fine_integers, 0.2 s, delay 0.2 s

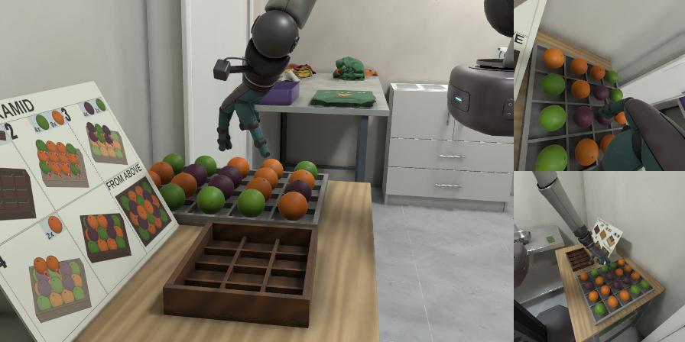R 516 -45 976, -14 -9 -99, 79 -61 -6, 96, tips 15 -12 123, 23 106 124, 6 106 125, -10 40 66, -21 39 59. Base. Camera 306 929 1205, 18 -95 -27, -98 -19 1
51592,-4520,97607,27913,13777,-2636,9600,1504,-1228,12299,2323,10554,12429,610,10630,12534,-1007,4039,6643,-2115,3902,5944,0,0,0

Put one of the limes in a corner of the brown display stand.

49756,-1433,96833,27681,12197,-3579,9600,1492,-1200,12307,2262,10562,12425,543,10631,12533,-1014,4060,6629,-2125,3898,5962,-6,8,0
